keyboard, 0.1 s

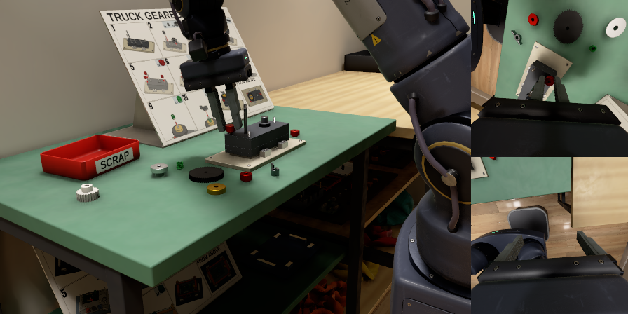R 383 46 946, 0 100 0, 62 0 78, 110. L -17 195 801, 20 98 2, -95 19 25, 19. Camera 263, -1 31 95, 100 3 0

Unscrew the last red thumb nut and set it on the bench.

L> k3 q12 x7
